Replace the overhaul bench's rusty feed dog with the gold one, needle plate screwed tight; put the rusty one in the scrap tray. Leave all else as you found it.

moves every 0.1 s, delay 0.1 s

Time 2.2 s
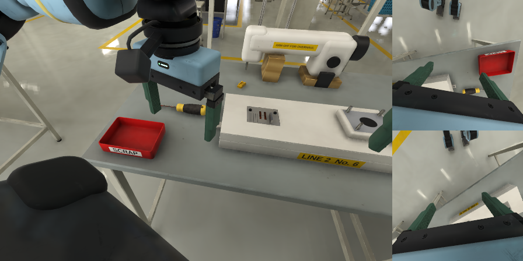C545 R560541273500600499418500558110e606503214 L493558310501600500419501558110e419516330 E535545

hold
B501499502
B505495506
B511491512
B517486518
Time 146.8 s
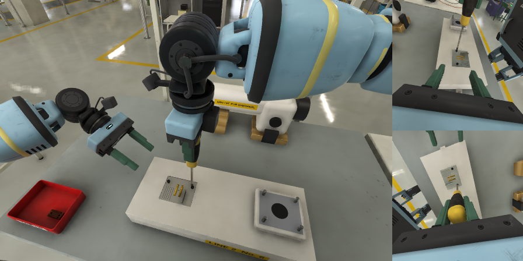C545 R497580311499600500522500597029e573525294 L466601325578552465459500409059e377571283 E506545

R499500501500442500500
R499500500500442500500
R500501500500442500500
R500500501501442500500
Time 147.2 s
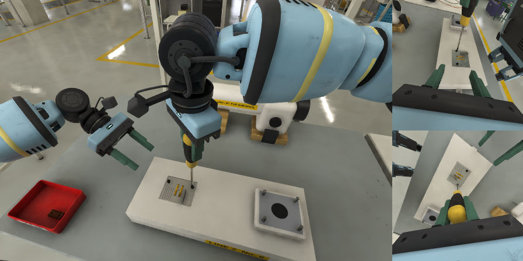C545 R497580311500600499439500579029e572529295 L466601325578552465459500409059e377571283 E506545

R499500500501442500500
R499500500500442499500
R499500500500442499500
R499500500500445500500
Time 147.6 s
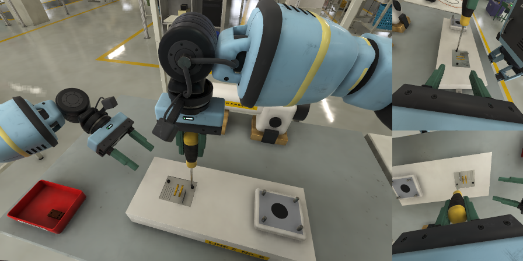C545 R497580312500600500400500504029e572533296 L466601325578552465459500409059e377571283 E506545

R500500499500466500500
R500500500500488500500
hold
R500500500
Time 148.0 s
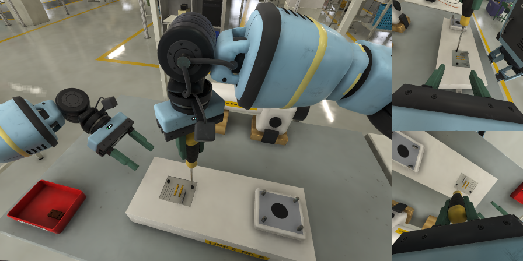C545 R496580312500600500412500453029e572535296 L466601325578552465459500409059e377571283 E506545

hold
R500504500
R501508500500504500500e502500500
R501506500500524500500e503496499
R501505500500546500500
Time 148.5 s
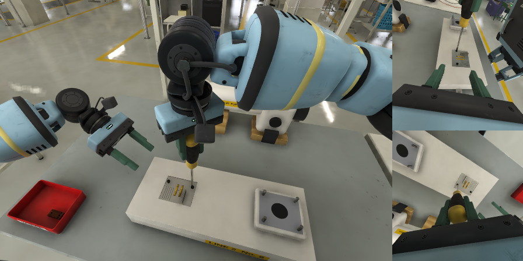C545 R497581312500600500411500455029e572535296 L466601325578552465459500409059e377571283 E506545

R501505500499557500500
R501505500499559501500
R501505500500558501500
R500505499500559500500e502492498
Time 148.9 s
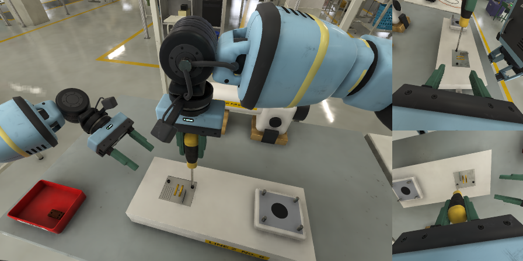C545 R497581312500600500405500530029e573533296 L466601325578552465459500409059e377571283 E506545

R500505499499559501500e501491498
R500505499499558501500
R500505499499559501500
R500505499500559501500
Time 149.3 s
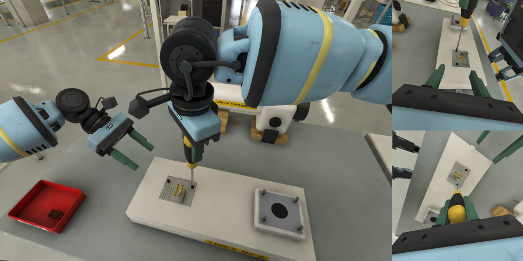C545 R497581312500600500461500592029e573529295 L466601325578552465459500409059e377571283 E506545

R499505499500559501500
R499505500499559501500e498491498
R499505500499559501500e499489497
R499505499500558501500e497489497
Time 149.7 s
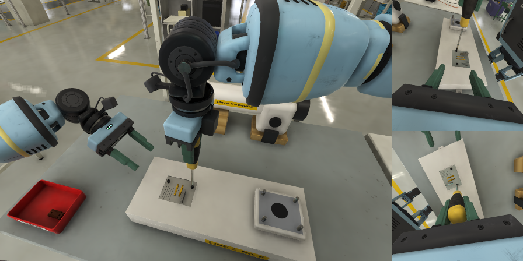C545 R497581311500600500547499588029e572524294 L466601325578552465459500409059e377571283 E506545

R499505499500559501500
R499505500500559501500
R498505500499559501500
R498505500499558500500
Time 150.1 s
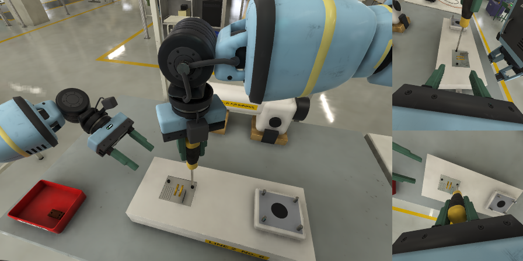C545 R497581311500600501598500520029e572520292 L466601325578552465459500409059e377571283 E506545

R498505500500559501500e495487496
R499505501500559501500e495486494
R499505501499559501500e494488495
R499504501499554501500e496489495
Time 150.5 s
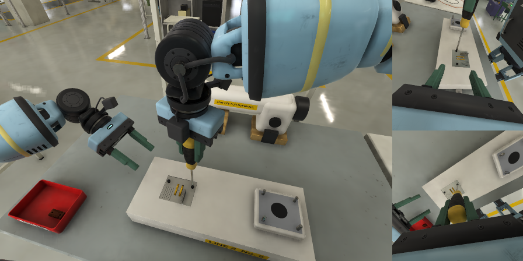C545 R497582311501600501578500437029e570514291 L466601325578552465459500409059e377571283 E506545

R500500500500534501500e499492496
R500496499500508501500
R500496500500478500500
R501498500500455500500
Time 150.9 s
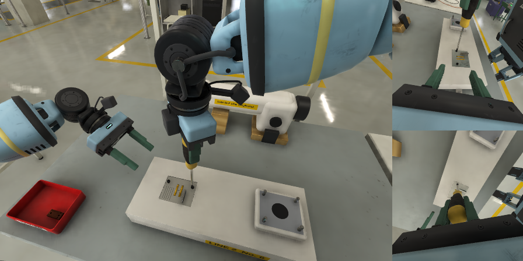C545 R496580311500600500539500408029e569510288 L466600324578552465459500409059e377571282 E506545

R501500500500445500500
R501500500501442499500
R500500500501442499500
R500500500500442500500
